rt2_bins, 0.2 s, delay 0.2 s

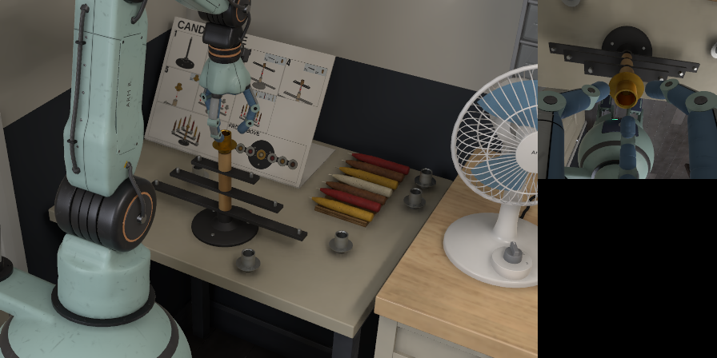R 341 14 237, 1 0 -100, -38 -93 0, 44, tips 0 -30 146, 27 15 146, -25 16 146. Base. Camera -848 -716 1039, 74 39 -55, 48 -88 2

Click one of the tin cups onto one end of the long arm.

0 143 98 121 126 124 116 177 128 128 128 128 128 128 128 128 128 128 128 128
